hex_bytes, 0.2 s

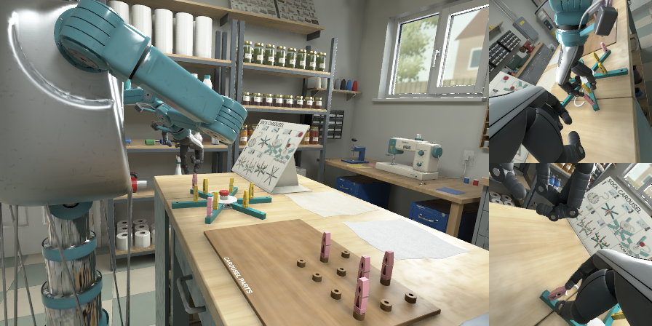R -178 222 997, -2 100 -2, 65 3 76, 12, tips 16 28 124, 16 66 125, 6 43 73. L -262 163 1092, 0 100 0, -93 0 37, 6, tips 17 -31 107, 18 -62 108, 6 -44 74. Base. Camera 316, 1 19 98, 100 -5 0

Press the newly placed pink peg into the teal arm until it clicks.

7FC7FF849800800800DF780080080080080080080480B80D800800800800800800ED7800800800800800800800800800800800800
